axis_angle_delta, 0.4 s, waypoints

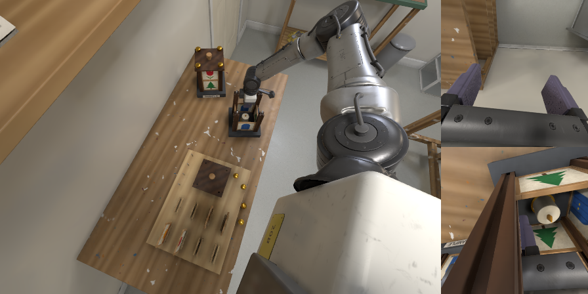R 313 -588 113, 0 0 -100, -45 89 0, 18. L 279 518 287, 0 0 -100, 0 100 0, 94. Base. Head -62 68. Camera 186 -50 860, 17 -33 -93, -89 -46 0

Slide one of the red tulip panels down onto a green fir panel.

right position: -0.3 0.8 6.1; rotation: -0.25 0.97 0.05 0.1; gripper: 2.4
left position: 0.0 0.0 0.0
base: 0.0 0.0 0.0
